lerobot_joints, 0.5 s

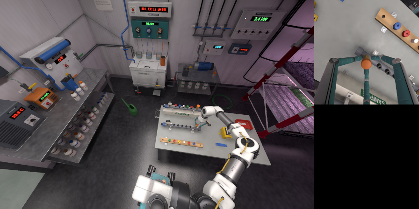R joints 96 36 -120 64 -74 69 100, 644 -248 93, 0 0 -100, -24 97 0, 34, tips 0 -24 199, 20 11 199, -20 12 199. Torso joints 464. Base. Camera 51 13 1122, 58 18 -80, 30 -96 -1
{"j1.pos": 95.6, "j2.pos": 36.4, "j3.pos": -119.6, "j4.pos": 63.8, "j5.pos": -73.8, "j6.pos": 68.6, "j7.pos": 99.6, "grip.pos": 20, "thumb_x.pos": 0.0, "thumb_y.pos": -23.9, "thumb_z.pos": 199.3, "index_x.pos": 20.3, "index_y.pos": 11.5, "index_z.pos": 199.5, "middle_x.pos": -20.1, "middle_y.pos": 11.6, "middle_z.pos": 199.4, "t1.pos": 464.4, "forward.pos": 0.0, "left.pos": 0.0, "turn_left.pos": 0.0}

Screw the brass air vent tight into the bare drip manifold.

{"j1.pos": 95.5, "j2.pos": 36.3, "j3.pos": -119.5, "j4.pos": 63.3, "j5.pos": -73.6, "j6.pos": 68.8, "j7.pos": 99.7, "grip.pos": 7, "thumb_x.pos": 0.0, "thumb_y.pos": -15.2, "thumb_z.pos": 199.3, "index_x.pos": 11.0, "index_y.pos": 6.2, "index_z.pos": 197.9, "middle_x.pos": -10.6, "middle_y.pos": 6.1, "middle_z.pos": 197.8, "t1.pos": 464.4, "forward.pos": 0.0, "left.pos": -0.1, "turn_left.pos": 0.0}
